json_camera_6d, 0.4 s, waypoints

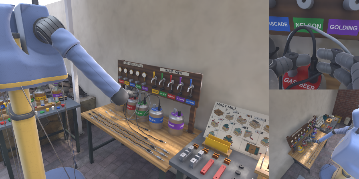R 7 36 1802, 61 -1 79, 77 24 -59, 10, tips 0 -18 159, 15 14 159, -15 16 160. Base. Camera 845, 2 -95 -31
{"arm": {"position": [0.007, 0.036, 1.802], "rotation": [0.181, -0.971, -0.158, 0.770, 0.240, -0.591], "gripper": 0.010, "thumb": [0.000, -0.018, 0.159], "index": [0.015, 0.014, 0.159], "middle": [-0.015, 0.016, 0.160]}, "base": [0.000, 0.000, 0.000]}

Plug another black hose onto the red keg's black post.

{"arm": {"position": [0.007, 0.013, 1.794], "rotation": [0.172, -0.973, -0.154, 0.775, 0.230, -0.588], "gripper": 0.025, "thumb": [0.000, -0.023, 0.159], "index": [0.015, 0.024, 0.160], "middle": [-0.015, 0.025, 0.160]}, "base": [0.000, 0.000, -0.001]}
